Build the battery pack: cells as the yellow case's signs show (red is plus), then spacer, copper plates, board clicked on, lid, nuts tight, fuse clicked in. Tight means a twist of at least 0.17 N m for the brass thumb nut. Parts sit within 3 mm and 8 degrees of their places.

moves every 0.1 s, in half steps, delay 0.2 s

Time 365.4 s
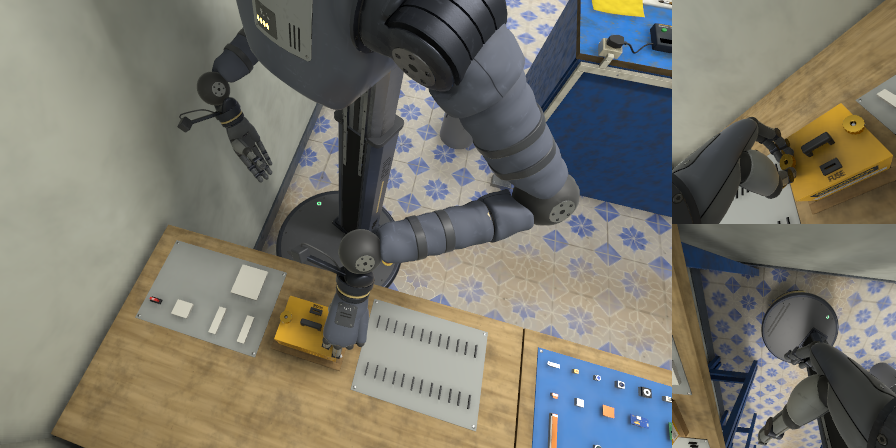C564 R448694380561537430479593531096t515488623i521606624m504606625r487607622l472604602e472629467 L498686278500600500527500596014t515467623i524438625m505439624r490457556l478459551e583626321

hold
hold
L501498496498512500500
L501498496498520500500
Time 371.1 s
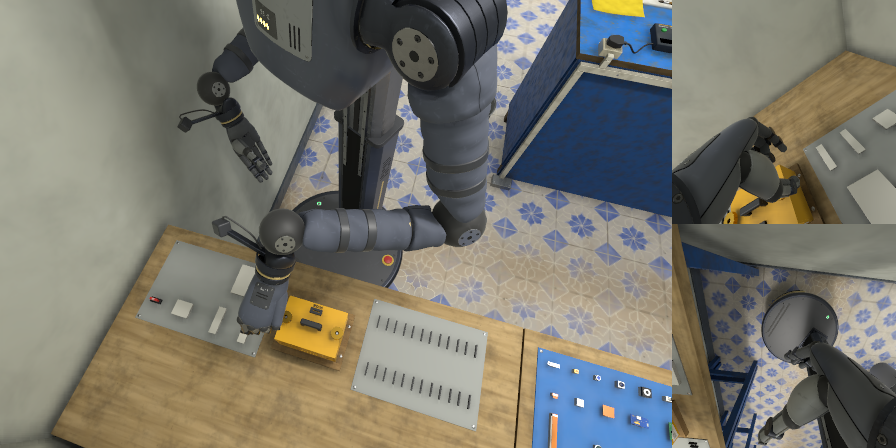C564 R449694380561537430479593531096t515488623i521606624m504606625r487607622l472604602e473629467 L453677287489599504532500595019t515477625i515429626m506457574r490459566l479461560e545645320

L381512525502496510500t500495499i500504499e402504486
L383516525504496511500i500505499m500500499e408490465
L384520522504496511500t500499500i500501500m500499500e408488477
L386526522504496509500t500498500i500502500m500500499e403490506
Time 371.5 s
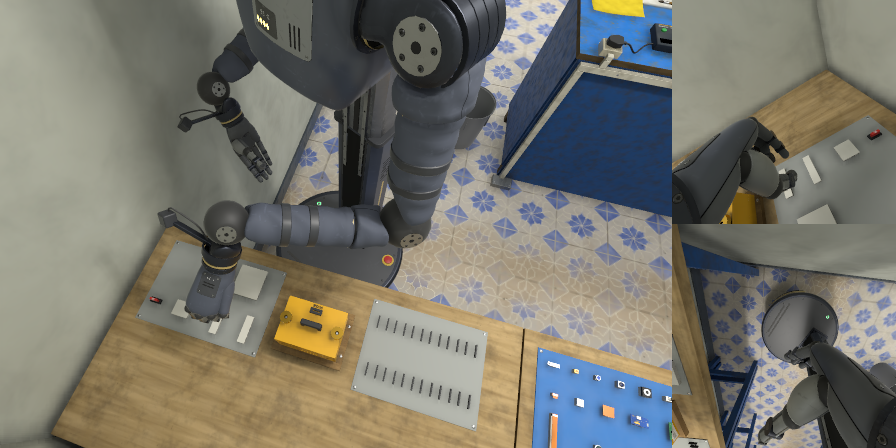C564 R449694380561537430479593531096t515488623i521606624m504606625r487607622l472604602e473629467 L427679292482598505529500596007t515470624i515438625m506457574r490459566l479461560e524646318

L387532526502496510500t501492498i501507498m500500498r500500498l500500498e403488523
L391544525502496510500t500498500i500502500m500501500r500501500l500499500e408480520
L399558523504496509500t500502501i500497501m500500501r500500501l500500501e413468494
L422566517504498509500r500500501l500500501e428464477
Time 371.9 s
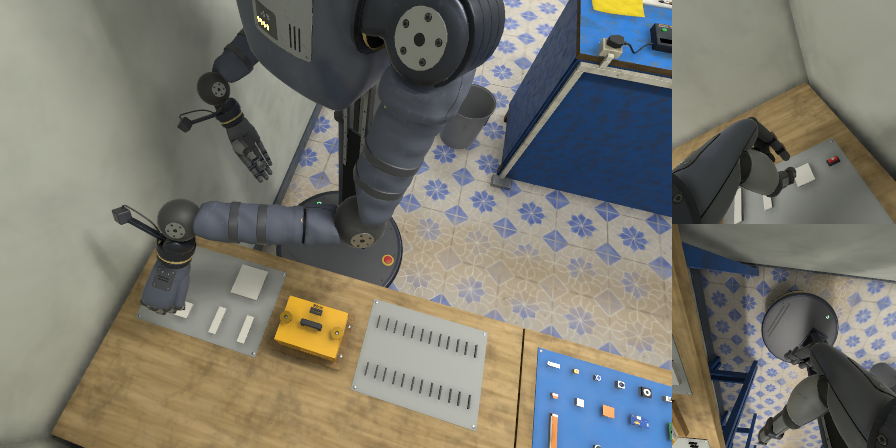C564 R449694380561537430479593531096t515488623i521606624m504606625r487607622l472604602e473629467 L403686297475597507527500596000t516465623i516443624m506457573r490460565l479461559e503643321

L456568506502498508500e452470475
L484556501e474482481
L498530500e489490486
L502510500502498502500e498496490
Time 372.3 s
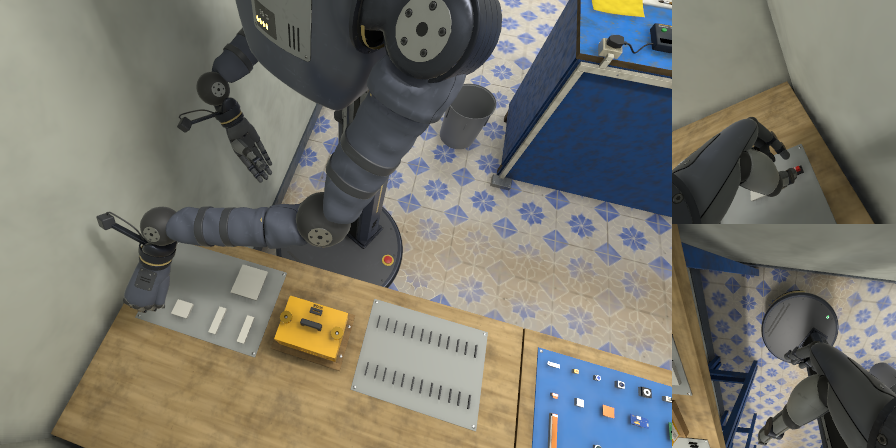C564 R448694380561537430479593531096t515488623i521606624m504606625r487607622l472604602e473629467 L391699300471595507525500597006t515469625i516439626m506456574r490460566l479461560e491637316

Le501498496
L502502500500500500500
hold
hold
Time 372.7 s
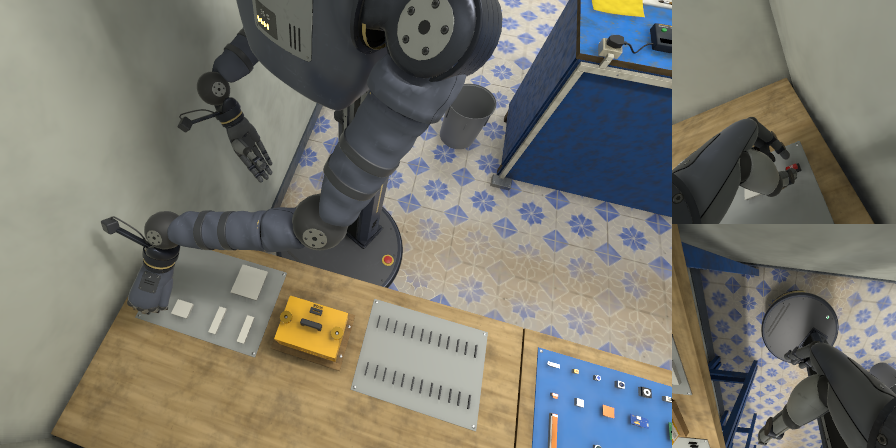C564 R449694380561537430479593531096t515488623i521606624m504606625r487607622l472604602e473629467 L391700300470595508524500597006t515469625i516439626m506456574r490460566l479461560e491636315

hold
hold
L502500500
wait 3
L500512500500504500500
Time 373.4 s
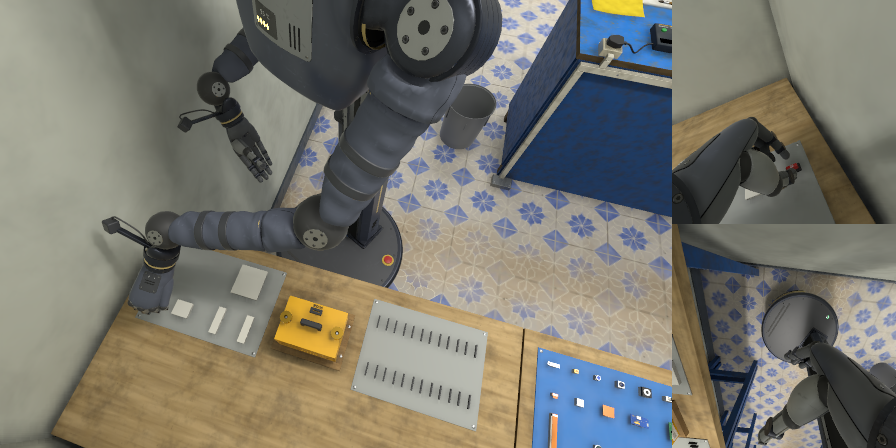C564 R449694380561537430479593531096t515488623i521606624m504606625r487607622l472604602e472629467 L391701300470595508525500597006t515469625i516439626m506456574r490460566l479461560e491636315

L500522500500508500500e498494490
L500524500e495492487
L500516498e494494491
L502508498e497496496
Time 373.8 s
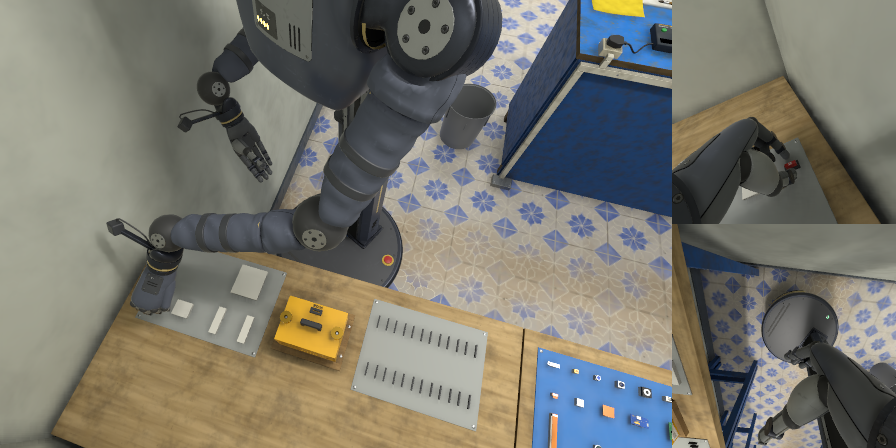C564 R449694380561537430479593531096t515488623i521606624m504606625r487607622l472604602e472629467 L391704300470595509528500596006t515469625i516439626m506456574r490460566l479461560e491636314

hold
hold
hold
Lt500494500i500505500
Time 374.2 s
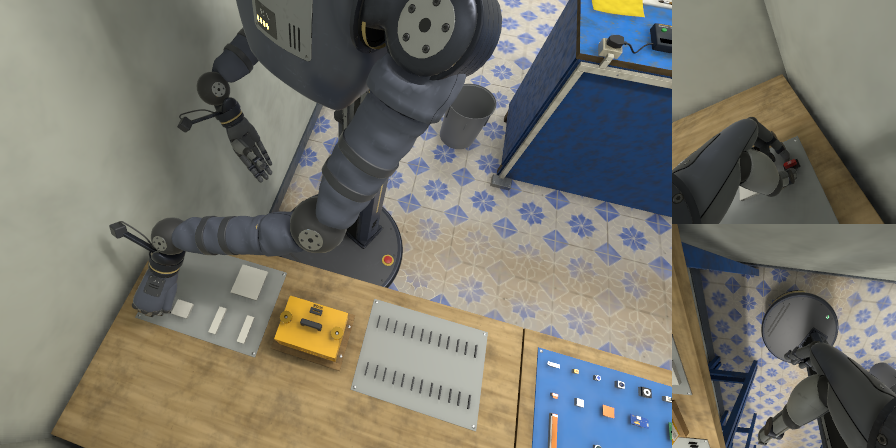C564 R449694380561537430479593531096t515488623i521606624m504606625r487607622l472604602e472629467 L392705300470595509528500596006t515469625i516439626m506456574r490460566l479461560e490635313

hold
Lt500494500i501506500e497496493
Lt500494500i501506500
Lt500495500i501506500
L500500500t500497499i500504499
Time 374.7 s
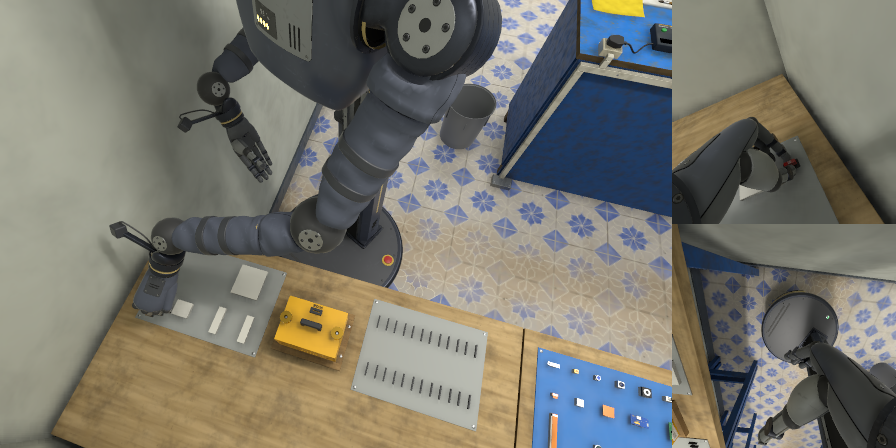C564 R449694380561537430479593531096t515488623i521606624m504606625r487607622l472604602e472629467 L392705300470595509528500596000t515463625i516444626m506456574r490460566l479461560e490634312

Lt500494497i501507497m500500498r500500498l500500498
Lt501493497m500500497r500500497l501500497
L498494500i501503498m500500497r500500497
L500484502i500502498m500500497r500500497l501500497e503496485
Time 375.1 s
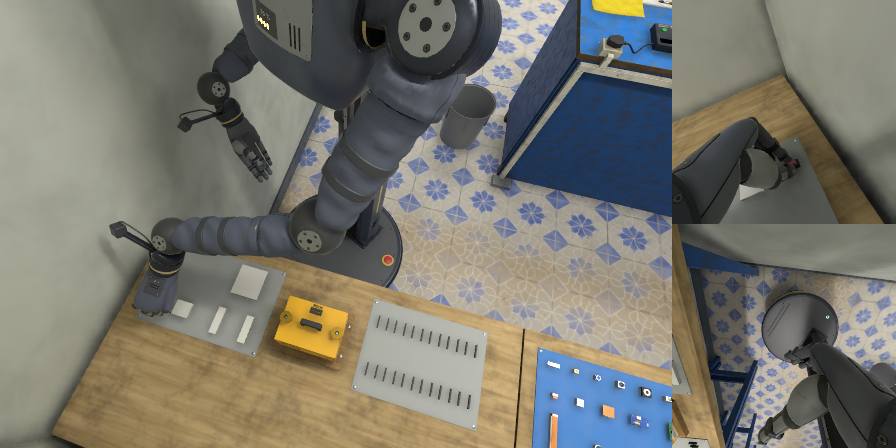C564 R449694380561537430479593531096t515488623i521606624m504606625r487607622l472604602e472629467 L392705299470595509528500596000t515464625i517448626m506456572r490460564l479461558e490634312

L504468501e510496476
L510454500i500502498m500500497r500499497
L532442496m500500497l500499499
L566434492
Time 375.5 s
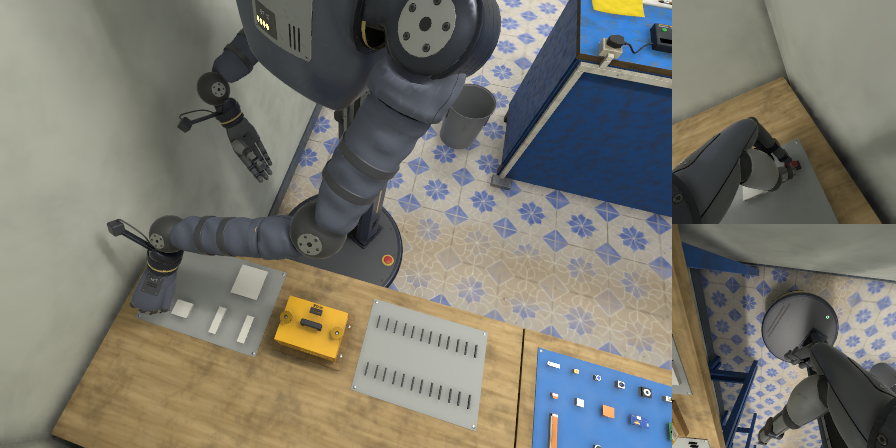C564 R448694380561537430479593531096t515488623i521606624m504606625r487607622l472604602e473629467 L392699300470595509528500596000t515464625i517448626m506456569r490460561l479461555e492634308

L593436488500502500500
L610446487
L618458488
L620466487
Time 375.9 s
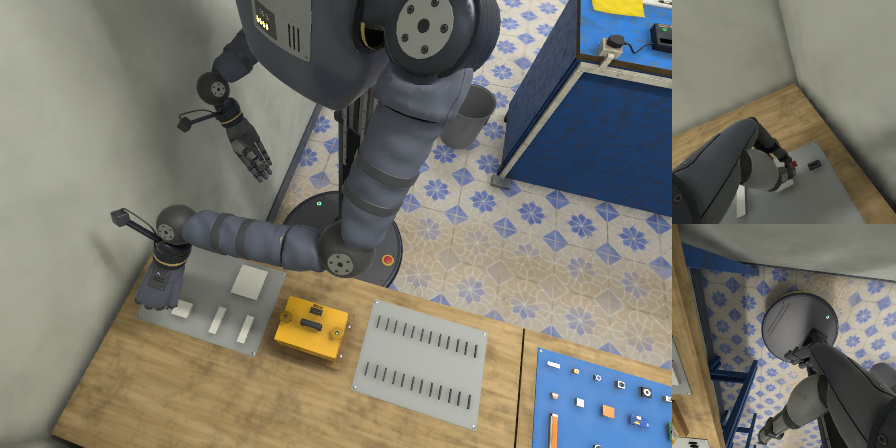C564 R448694380562537430479593531096t515488623i521606624m504606625r487607622l472604602e472629467 L407687298470595509529500596000t515464625i517448626m506456567r490459560l479460554e511636299

L622472487
L622476487
L624480487e619464473
L624484487e617450474
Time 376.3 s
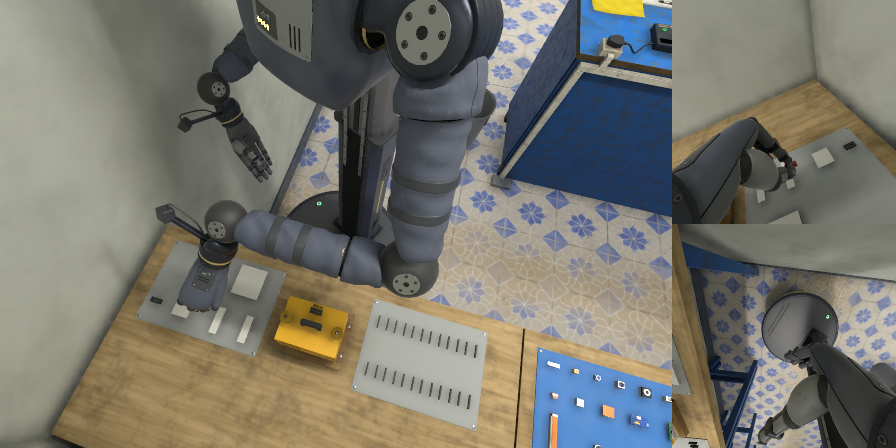C564 R448694380562537430479593531096t515488623i521606624m504606625r487607622l472604602e472629467 L432680295470595509529500596000t515464625i517448626m506456567r490459560l479460554e536634293

L624488487
L624492487
L624494487
L622498487
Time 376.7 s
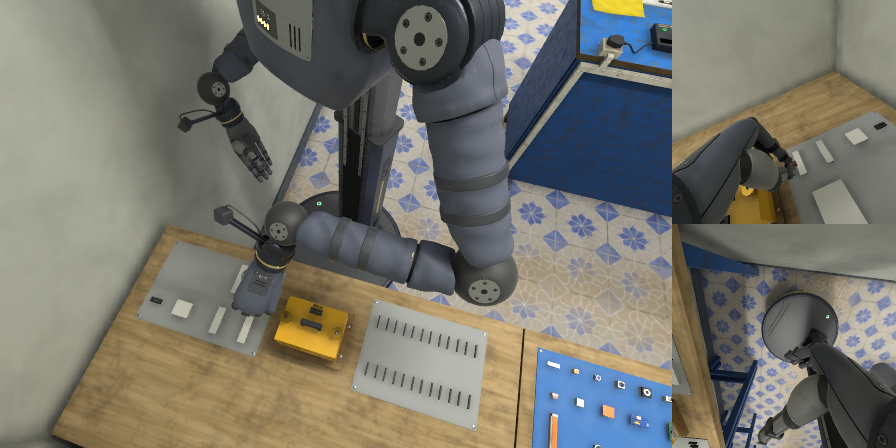C564 R449694380562537430479593531096t515488623i521606624m504606625r487607622l472604602e472629467 L458676292470595509529500596000t515464625i517448626m506456567r490459560l479460554e561622289

L608506488
L584516492e553426492
L552516494e528454495
L522512496
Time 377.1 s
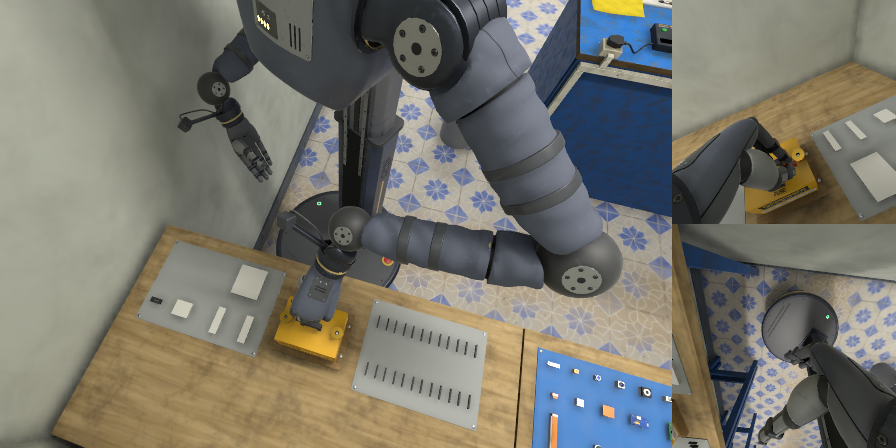C564 R449694380561537430479593531096t515488623i521606624m504606625r487607622l472604602e472629467 L483677289470595509529500596000t515464625i517448626m506456567r490459560l479460554e579604288

L504508499
L498504500
hold
hold
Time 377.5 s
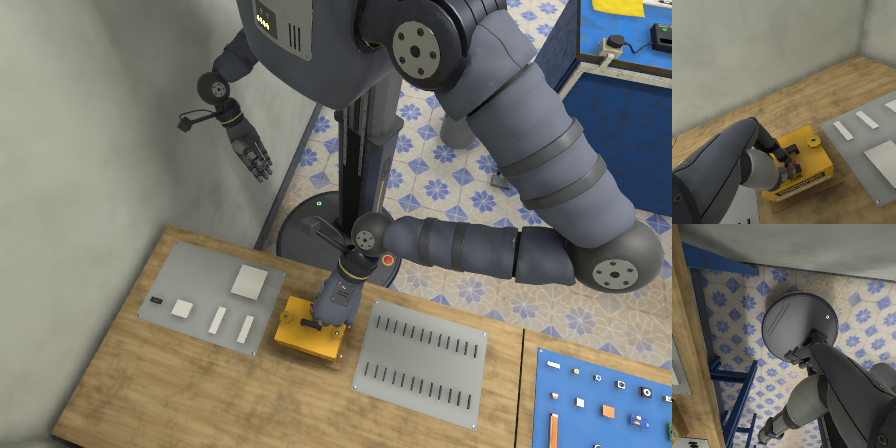C564 R449694380561537430479593531096t515488623i521606624m504606625r487607622l472604602e472629467 L487679289470595509529500596000t515464625i517448626m506456567r490459560l479460554e580602288

L501508496504494497500
L503514493505486495500
L503514495
L502512498500496500500
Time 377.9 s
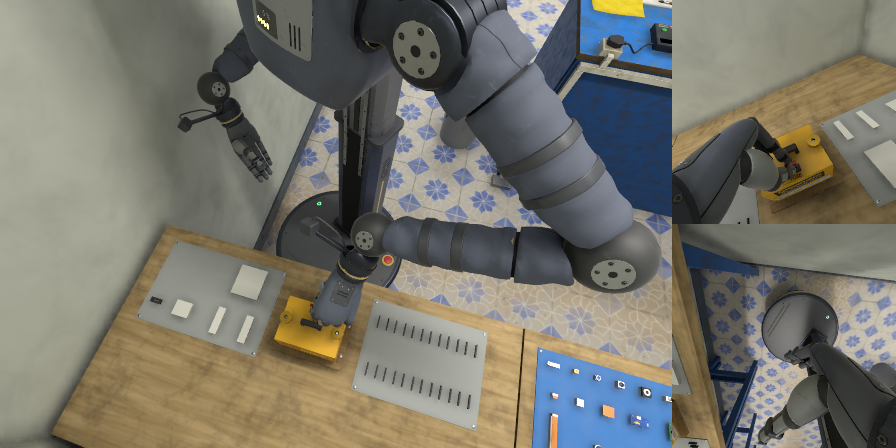C564 R449694380561537430479593531096t515488623i521606624m504606625r487607622l472604602e472629467 L487680288471595510526498597000t515464625i517448626m506456567r490459560l479460554e579604288

L502510500
L500506500
L500504500
L500504500
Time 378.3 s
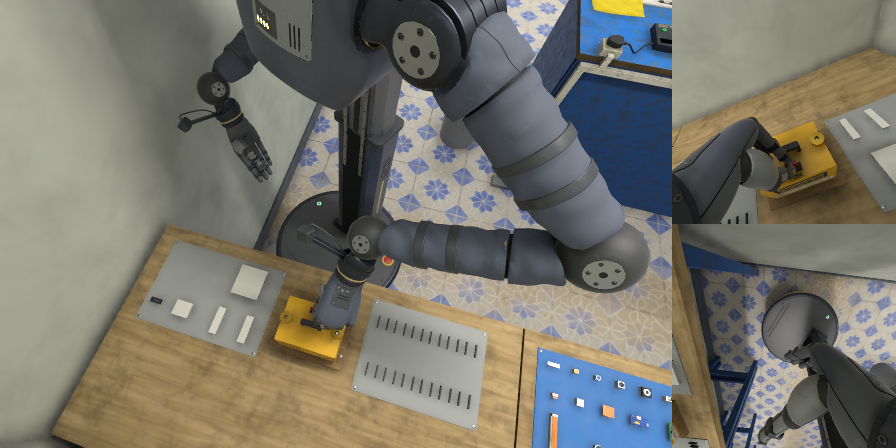C564 R449694380561537430479593531096t515488623i521606624m504606625r487607622l472604602e472629467 L488683288471595509523498597000t515464625i517448626m506456567r490459560l479460554e579605288

hold
hold
Lt502483494i501508496
L500504500t504473489i504518491r500499499l500500499
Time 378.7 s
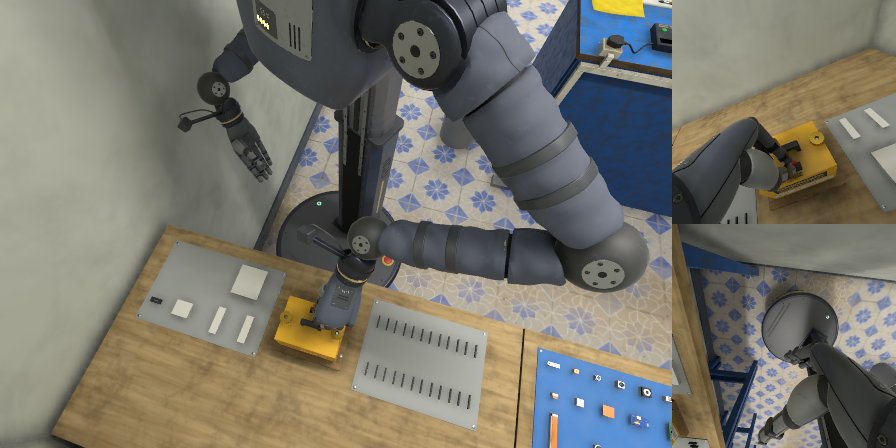C564 R449694380561537430479593531096t515488623i521606624m504606625r487607622l472604602e472629467 L488683288471595509523498597000t515464625i517448626m506456567r490459560l479460554e579605289

Lt505466483i506526485m500499498r500499498l500499498
Lt505468484i506527484
L500504500t504470485i506531483m500499497r499499498l500499498
L500506500t504471486r499499498
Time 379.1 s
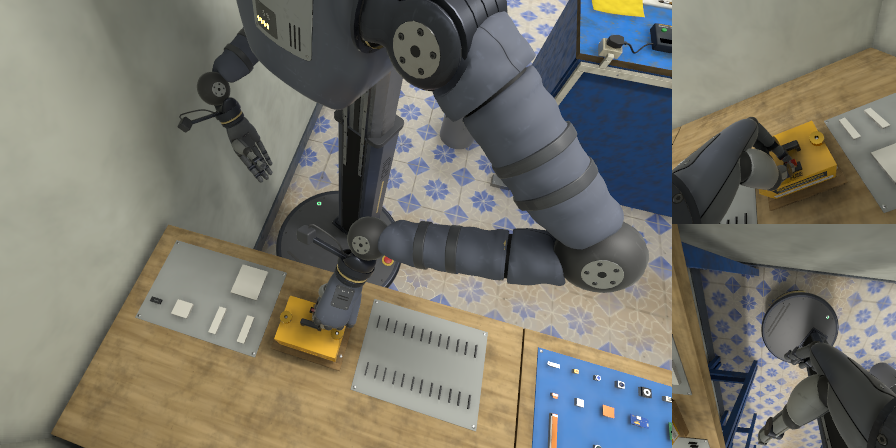C564 R449694380561537430479593531096t515488623i521606624m504606625r487607622l472604602e472629467 L488683288471595509523498597000t516459624i516446626m506456566r490458558l478459553e579605289

L500508500
L500510500
hold
hold
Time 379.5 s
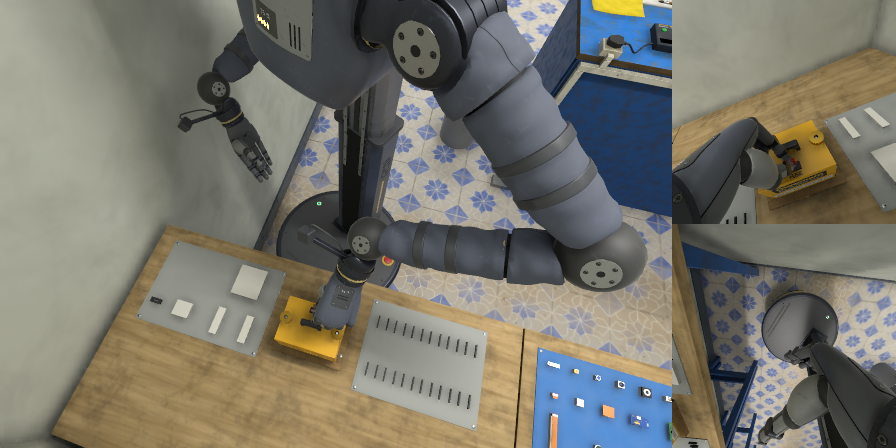C564 R449694380561537430479593531096t515488623i521606624m504606625r487607622l472604602e472629467 L488684288471595509523498597000t516458623i517445626m506455563r490457556l478458551e579605289

L502510500t504469484i507536480
L502512500t505467482i508538477m500500499
L504514499
L504518499t505466482
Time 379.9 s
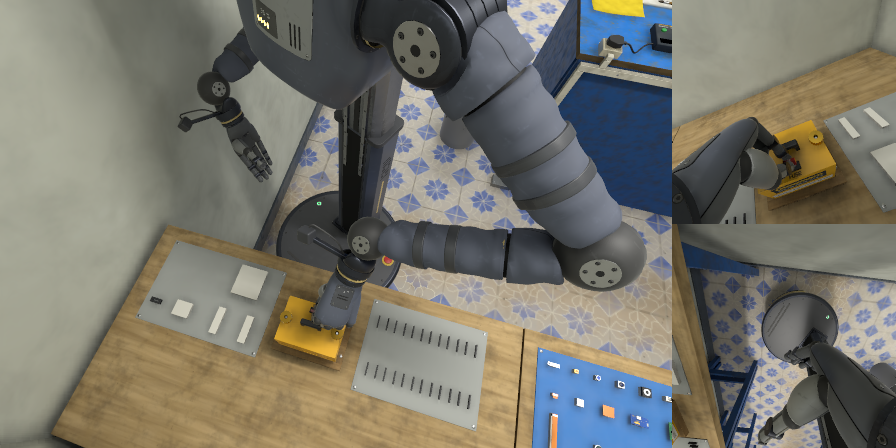C564 R449694380561537430479593531096t515488623i521606624m504606625r487607622l472604602e472629467 L488684288471595509523498597000t516458623i516445626m506455563r490457556l478458551e579606289

hold
hold
Lt504467482
hold
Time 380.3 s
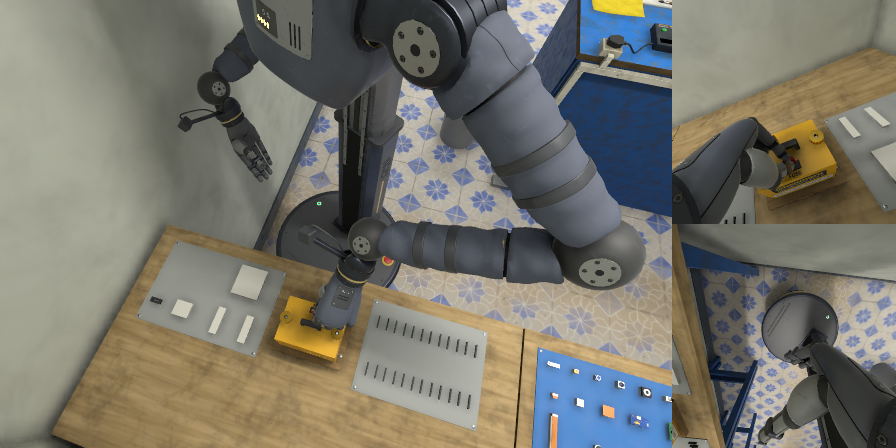C564 R449694380561537430479593531096t515488623i521606624m504606625r487607622l472604602e472629467 L488684288471595509523498597000t516458623i516445626m506455563r490457556l478458551e579606289

hold
L502514500i509539476
L502516500
L502518500
L502520500
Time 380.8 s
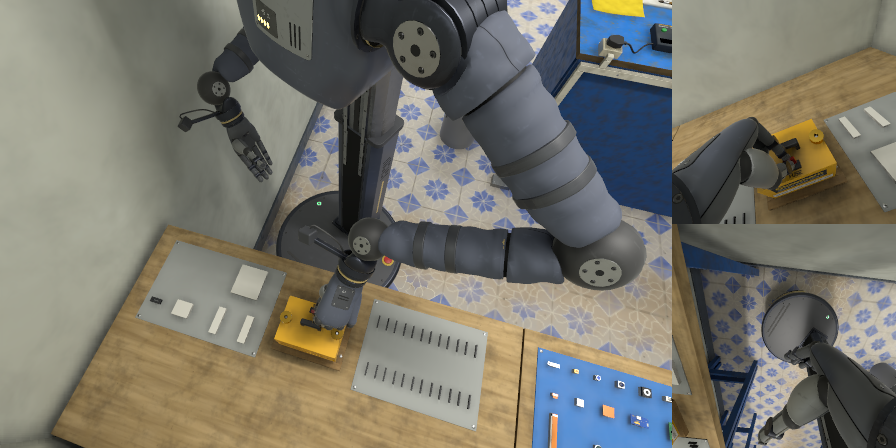C564 R449694380561537430479593531096t515488623i521606624m504606625r487607622l472604602e472629467 L488685288470595509523498597000t517457623i516445626m506455563r490457556l478458551e579606289

Lt504465480
hold
hold
L500510498t501482492i504522491
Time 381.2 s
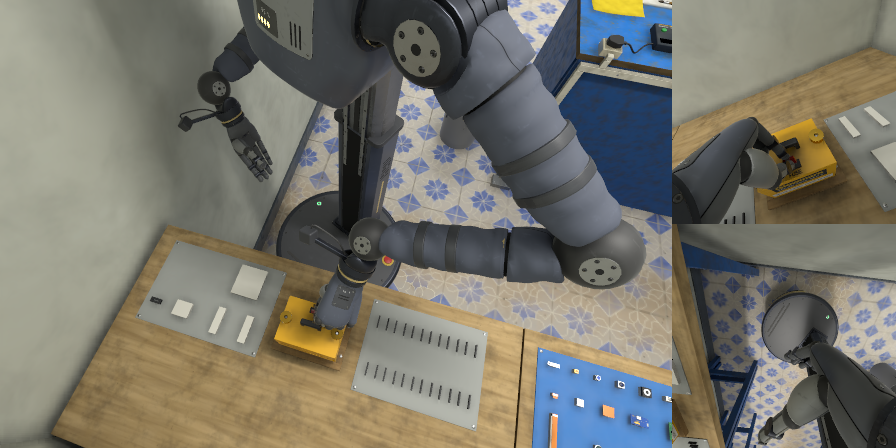C564 R449694380561537430479593531096t515488623i521606624m504606625r487607622l472604602e472629467 L488685288470595509523498597000t517457623i516445626m506455563r490457556l478458551e579606289

L502504500t500501500i500501500
L500502498t500502500i500499500
L500498498t500503500i500498499
L500496500t500503500i500497499
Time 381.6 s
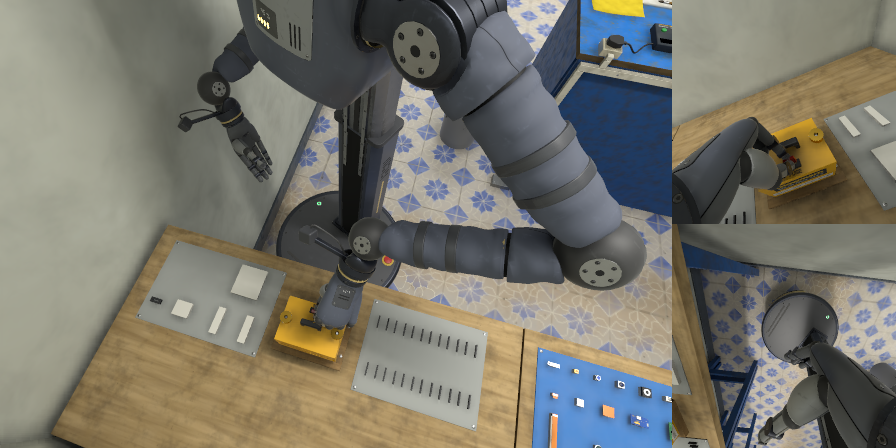C564 R449694380561537430479593531096t515488623i521606624m504606625r487607622l472604602e473629467 L488685288471595509523498597000t517459623i516443627m506455562r490457556l478458551e579606289

L500496502t500505500i499494499m500500502r500501502l500501501
L500494502t499506501m500503504r500501504l500501504
L500490502t499504501m500500505l500501503
L500484500m500502505r501503504l501502503
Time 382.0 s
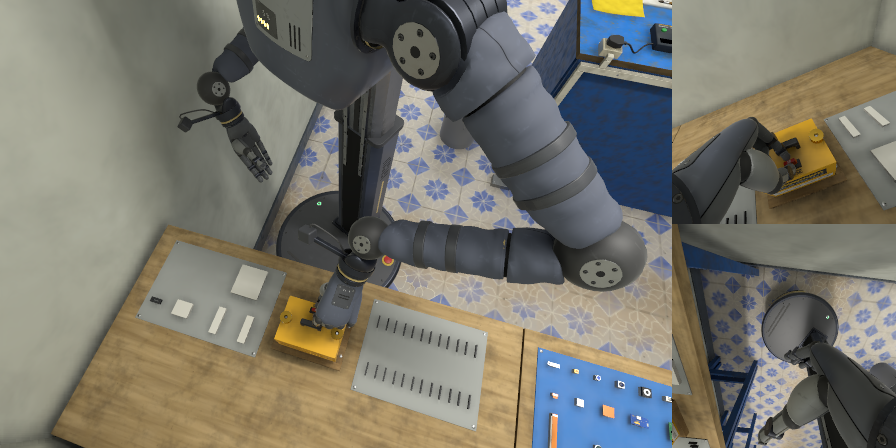C564 R449694380561537430479593531096t515488623i521606624m504606625r487607622l472604602e473629467 L488684289471595509523498597002t516465624i516440625m507456565r490458559l478459553e579605289

L500478502t499500500i500499500m500500507r501502504l501502503
L503474507i500502500l501501503
L504474509r500500502
L502484508m500499502r499500502l500500502
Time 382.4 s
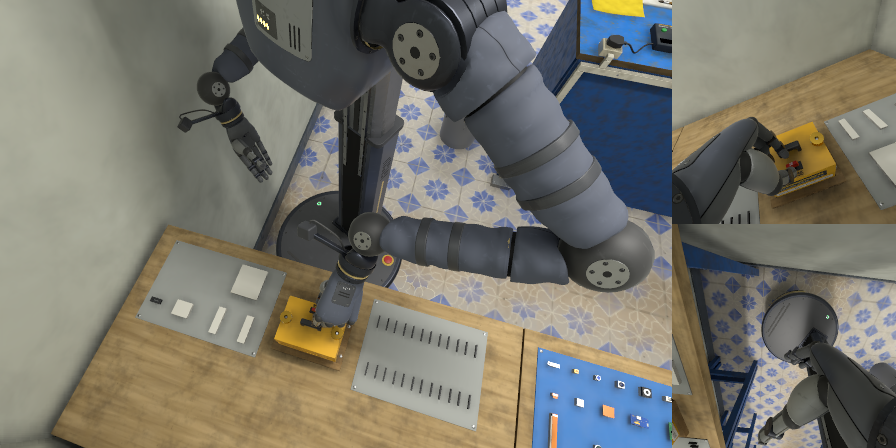C564 R449694380561537430479593531096t515488623i521606624m504606625r487607622l472604602e472629467 L489679289471595509523498597004t515467624i515437625m507457572r491461563l479462557e580603288

Li500501500
Lr500499501
Lr500499501
L500502498500500498500
L495508495497506493500
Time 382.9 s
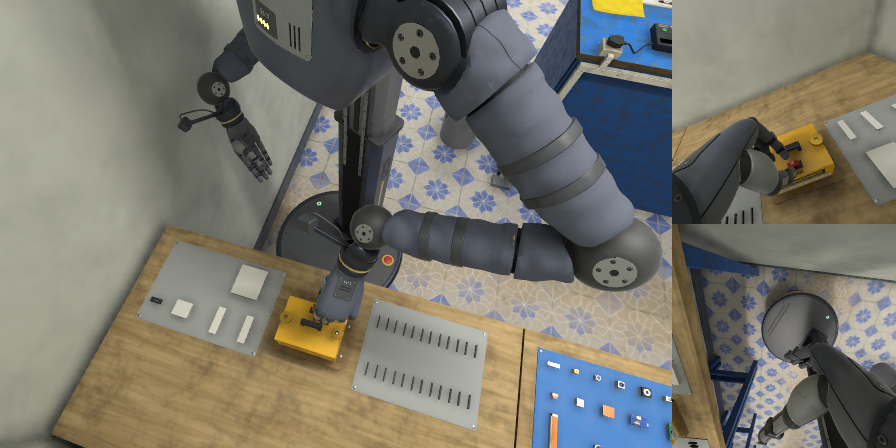C564 R449694380561537430479593531096t515488623i521606624m504606625r487607622l472604602e472629467 L489677290471595509523498597004t515467624i515439625m507456574r490460565l478462559e581602288

L492516491493512487500
L493522493493510487500
L493522495495506493500
L498520498
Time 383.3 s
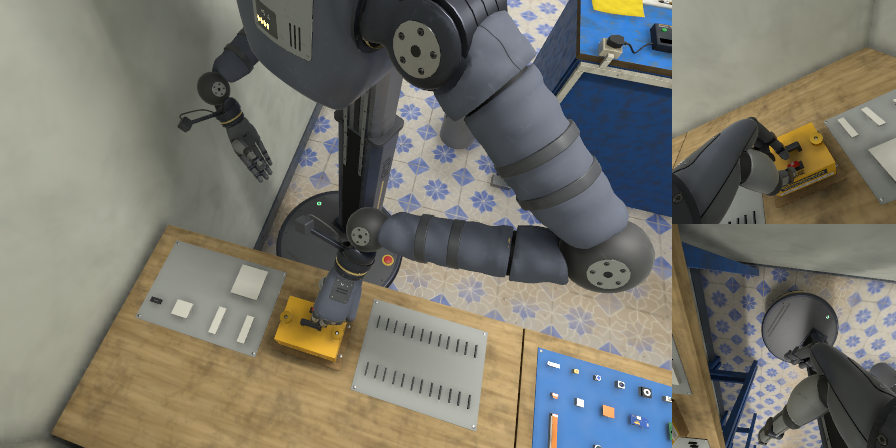C564 R449694380561537430479593531096t515488623i521606624m504606625r487607622l472604602e472629467 L488680289478597507528499596004t515467624i515439625m507456574r490460566l478462559e578605288

L500514500
L502510502
L500504500
hold
